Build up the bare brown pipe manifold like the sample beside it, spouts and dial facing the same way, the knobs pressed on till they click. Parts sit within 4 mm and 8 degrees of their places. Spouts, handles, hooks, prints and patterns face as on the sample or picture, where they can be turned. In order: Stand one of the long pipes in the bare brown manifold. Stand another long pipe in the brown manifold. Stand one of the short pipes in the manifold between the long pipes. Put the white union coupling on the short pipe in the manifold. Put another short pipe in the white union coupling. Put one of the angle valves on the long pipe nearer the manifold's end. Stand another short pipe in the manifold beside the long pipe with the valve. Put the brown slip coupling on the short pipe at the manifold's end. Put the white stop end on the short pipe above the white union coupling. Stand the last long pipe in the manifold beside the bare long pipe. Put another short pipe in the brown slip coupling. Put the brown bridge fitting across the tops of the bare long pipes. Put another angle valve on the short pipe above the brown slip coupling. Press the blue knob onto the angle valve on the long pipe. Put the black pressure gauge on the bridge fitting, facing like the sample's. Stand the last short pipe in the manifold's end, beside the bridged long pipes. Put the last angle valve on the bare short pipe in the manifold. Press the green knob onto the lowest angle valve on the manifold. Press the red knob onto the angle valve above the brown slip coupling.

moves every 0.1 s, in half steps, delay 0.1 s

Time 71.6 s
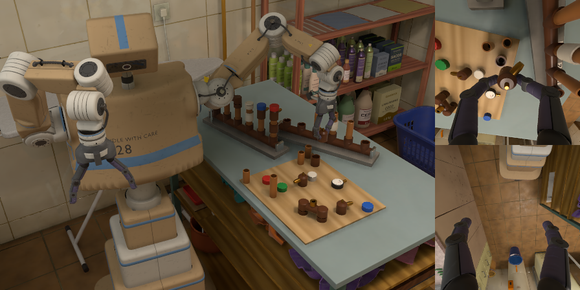C532 R423675486500600500594500535126t500426646i500574647e378611517 L589719622498600500576502565026t500521644i500479646e541630643

L581454554500556498500
L583458554500556498500
L578466551500552498500
L553492538500538498500
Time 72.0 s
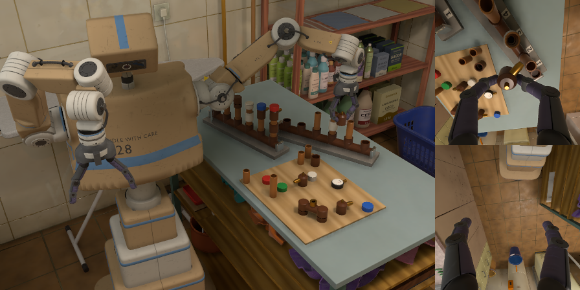C532 R423675486500600500594500535126t500426646i500574647e378611517 L607709633497600500596502527026t500521644i500479646e550630627

L527514522500522498500
L509514511
hold
hold
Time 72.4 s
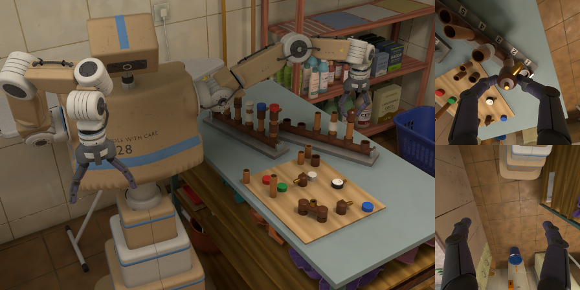C532 R424675486500600500594500535126t500426646i500574647e377611517 L615710639497600501600503508026t500521644i500479646e556638622

hold
hold
L498498500
L498502500500498500500
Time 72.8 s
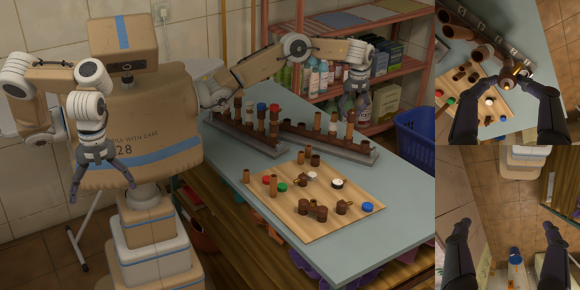C532 R423675486500600500594500535126t500426646i500574647e377611517 L616711639498600501600502508026t500521644i500479646e556638622

L498506500
L496510501
L496512501
L496512501
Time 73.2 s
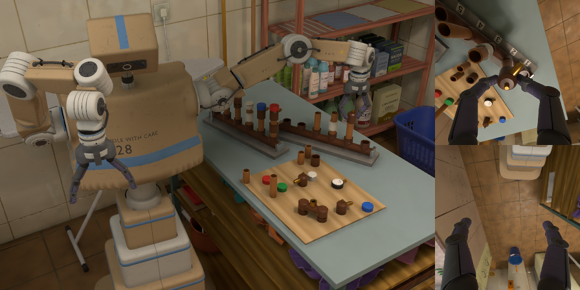C532 R423675486500600500594500535126t500426646i500574647e377611517 L616713638498600501600502509025t500521644i500478646e557639622

L496518501
L498520502
L498518502500500500500
hold
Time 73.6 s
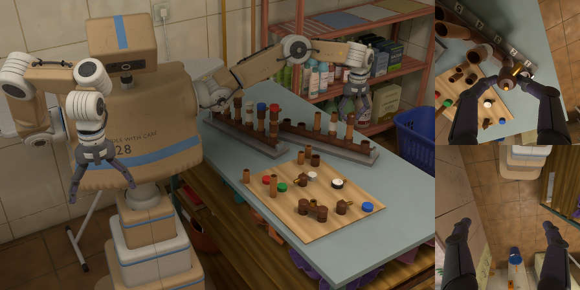C532 R423675486500600500594500535126t500426646i500574647e378611517 L616714639498600501600501509025t500520644i500478646e557640622

hold
hold
L498520502
L498526502
L498526502
